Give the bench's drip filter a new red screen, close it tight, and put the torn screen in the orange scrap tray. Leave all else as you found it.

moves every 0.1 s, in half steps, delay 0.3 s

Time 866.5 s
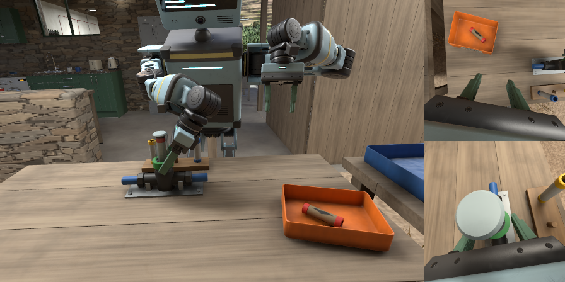C521 R463577399442581493488500599071e446526463 L547540410491592462403500523055e613514470

R499500498500430500500
R501500497500422500500
R502500499500414500500
R502500499500408500500
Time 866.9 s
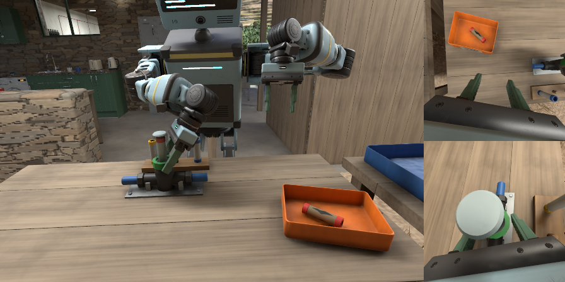C521 R463577399448581473455500589071e428527462 L547540410491592462403500523055e613514470

R502500499499406498500
R503500501499406498500e402488528
R503500501500406500500
R504500499500408500500
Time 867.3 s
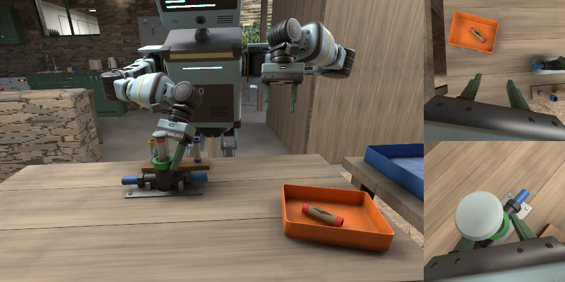C521 R463577399480581445406500534071e405526465 L547540410491592462403500523055e613514470

R504500499499418498500e442484528
R503500501499428498500
R502498499500432500500
R503502501500436500500
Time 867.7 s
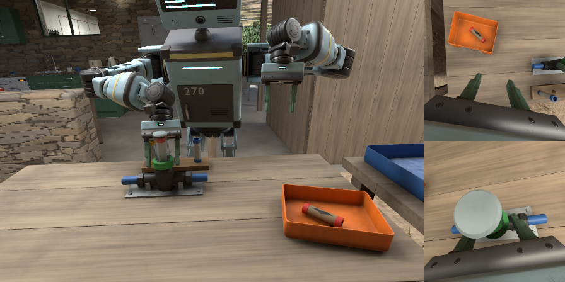C521 R463577399515581443403500474071e389523472 L547540410491592462403500523055e613514470

R502498499499438498500
R501500502500440500500
R501498502498440501500
R501500502498438501500
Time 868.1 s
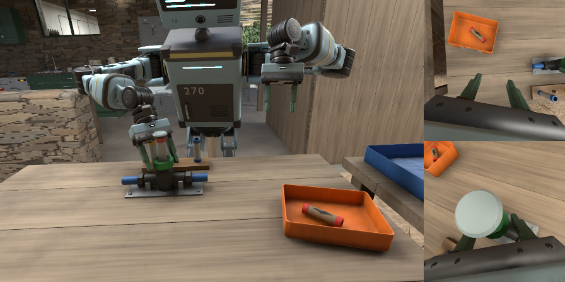C521 R464577399541581458428500430071e385523475 L547540410491592462403500523055e613514470

R501500502498436501500e538544485
R501500502500430500500e560548478
R499504503500422500500
R501500502497428499500
